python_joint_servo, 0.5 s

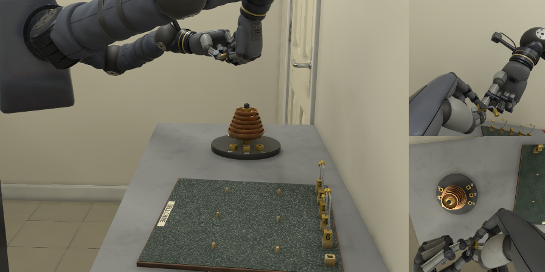R joints 130 61 -122 98 132 -82 104, 473 -230 271, -22 86 -46, 17 -43 -89, 2, tips 15 34 124, 16 58 126, 6 44 66, -10 41 58, -21 40 53. L joints 63 14 -68 107 28 -32 98, 475 -216 270, -14 -92 -35, -91 26 -33, 3, tips 15 -34 124, 16 -59 125, 7 -45 63, -10 -43 56, -22 -41 51. Torso joints 694. Base. Camera -248 -1460 491, 45 85 -29, 88 -47 0
right.servo_j([2.264, 1.066, -2.124, 1.716, 2.308, -1.426, 1.823])
right.gripper.move(0.002)
right.move_thumb(0.015, 0.034, 0.124)
right.move_index(0.016, 0.058, 0.126)
right.move_middle(0.006, 0.044, 0.066)
right.move_ring(-0.010, 0.041, 0.058)
right.move_little(-0.021, 0.040, 0.053)
left.servo_j([1.093, 0.241, -1.192, 1.862, 0.486, -0.550, 1.715])
left.gripper.move(0.003)
left.move_thumb(0.015, -0.034, 0.124)
left.move_index(0.016, -0.059, 0.125)
left.move_middle(0.007, -0.045, 0.063)
left.move_ring(-0.010, -0.043, 0.056)
left.move_little(-0.022, -0.041, 0.051)
torso.move(0.694)
base.move(0.000, 0.000, 0.000)

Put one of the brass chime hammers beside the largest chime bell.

right.gripper.move(0.000)
right.move_thumb(0.017, 0.048, 0.120)
right.move_index(0.018, 0.044, 0.120)
right.move_middle(0.006, 0.045, 0.062)
right.move_ring(-0.011, 0.042, 0.056)
right.move_little(-0.022, 0.041, 0.051)
left.gripper.move(0.011)
left.move_thumb(0.015, -0.029, 0.124)
left.move_index(0.015, -0.064, 0.125)
left.move_ring(-0.011, -0.043, 0.056)
